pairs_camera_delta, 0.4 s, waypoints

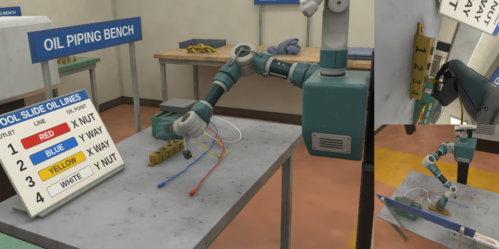R -69 48 1673, 8 17 98, -100 -1 8, 0, tips 17 35 105, 20 57 108, 7 45 64, -10 42 57, -22 41 52. Base. Camera 619, -5 -95 -31

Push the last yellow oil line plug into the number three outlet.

position x=+3 y=+11 z=+4 rotation rx=-0.1 ry=-0.1 rz=+0.3 grip=+1 thumb thumb_x=+3 thumb_y=+21 thumb_z=-13 index index_x=+3 index_y=-20 index_z=-15 middle middle_x=+0 middle_y=+0 middle_z=-1 ring ring_x=+0 ring_y=+0 ring_z=-1 little little_x=+0 little_y=+0 little_z=+0 | base forward=+0 left=+0 turn_left=+0.0
